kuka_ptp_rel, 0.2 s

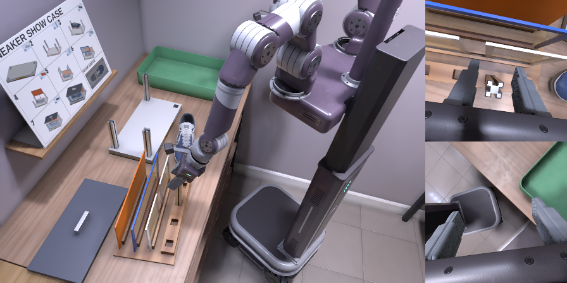R joints -12 10 41 109 60 30 54, 351 -31 280, -2 43 -90, 99 -12 -7, 94. L joints 88 24 66 76 102 23 31, 157 582 157, 39 30 -87, 62 -79 1, 46. Torso joints 870. Base. Camera -346 988 993, 46 -52 -71, -70 -71 7

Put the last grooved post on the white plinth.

R: PTP_REL {A1 0.13, A2 -0.03, A3 0.06, A4 0.00, A5 0.01, A6 0.05, A7 -0.14}
L: PTP_REL {A1 -0.05, A2 3.14, A3 2.20, A4 -4.42, A5 2.23, A6 0.22, A7 -2.37}
